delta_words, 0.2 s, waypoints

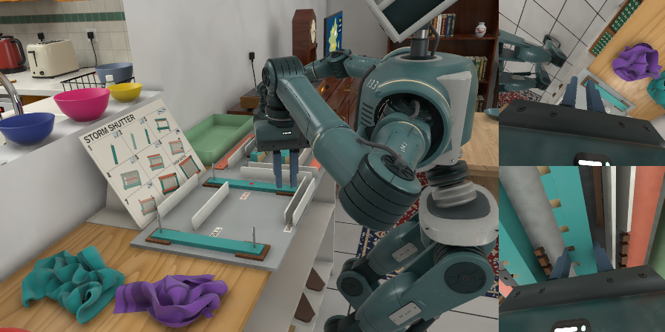R 48 578 1632, 0 100 0, -95 0 30, 40. L 53 361 775, 0 100 0, -100 0 -8, 18. Base. Camera 616, -2 39 92, 100 5 0

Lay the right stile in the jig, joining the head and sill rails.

R up 2 near 1 close 40 L right 0 tipaway 0 B500500500
